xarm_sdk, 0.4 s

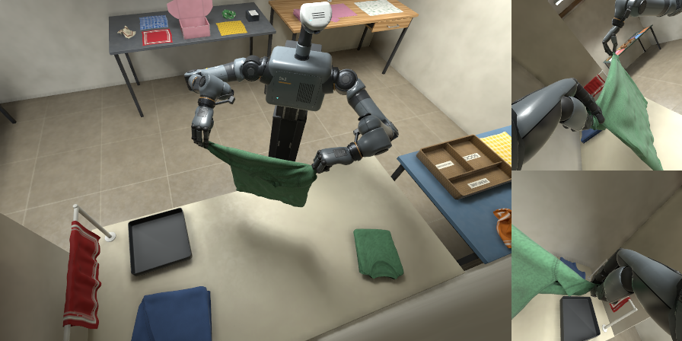R 550 -307 513, 34 -1 -94, 94 -1 34, 0, tips 14 39 124, 24 50 125, 6 50 126, -13 48 121. L 580 122 515, 11 -32 -94, -30 89 -34, 0, tips 6 -54 116, 23 -35 115, 6 -46 64, -14 -43 56. Base. Camera 1165 -12 1252, -58 -9 -81, -20 98 4
right.set_servo_cartesian([550.1, -306.5, 512.6, 160.2, 0.3, 89.4])
right.set_gripper_position(0)
right.move_thumb(13.5, 39.3, 123.5)
right.move_index(23.7, 49.5, 124.6)
right.move_middle(5.6, 50.2, 125.9)
right.move_ring(-12.6, 47.5, 121.0)
left.set_servo_cartesian([579.8, 122.3, 514.6, -160.0, 0.1, -161.6])
left.set_gripper_position(0)
left.move_thumb(5.6, -53.5, 115.6)
left.move_index(22.6, -35.4, 115.1)
left.move_middle(5.6, -46.2, 64.4)
left.move_ring(-13.5, -42.7, 56.2)
base.move(0.0, 0.0, 0.0)

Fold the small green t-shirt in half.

right.set_servo_cartesian([558.2, -306.8, 508.9, 160.6, 0.2, 89.4])
right.move_thumb(23.4, 80.3, 100.2)
right.move_index(21.8, 24.4, 111.2)
right.move_middle(5.6, 35.5, 116.8)
right.move_ring(-12.8, 47.3, 120.9)
left.set_servo_cartesian([587.9, 122.2, 510.9, -160.1, -0.2, -161.6])
left.move_thumb(20.2, -72.7, 105.3)
left.move_index(21.9, -22.8, 105.4)
left.move_middle(5.6, -45.1, 64.4)
left.move_ring(-13.5, -42.7, 56.5)
base.move(75.3, 0.0, 0.0)
